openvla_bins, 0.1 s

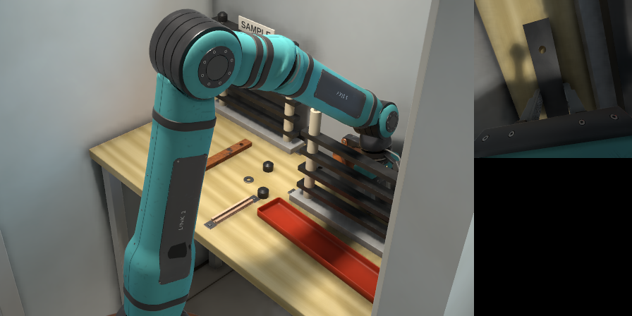R 337 110 1467, 13 89 43, -77 36 -53, 41. Camera 945, 0 -82 -57

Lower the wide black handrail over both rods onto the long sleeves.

128 120 123 128 128 128 72
